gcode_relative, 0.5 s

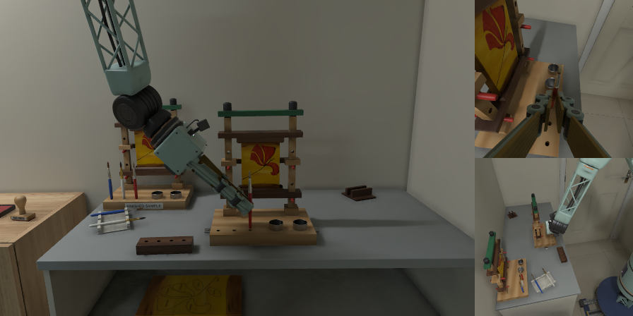R 731 88 101, 46 -53 -71, -75 -66 0, 8. Base. Camera 133 -440 402, 72 65 -23, 67 -74 -2

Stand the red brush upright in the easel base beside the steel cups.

G91 G1 X0.1 Y0.0 Z-11.7 A0.0 B0.0 C0.0 S0.2
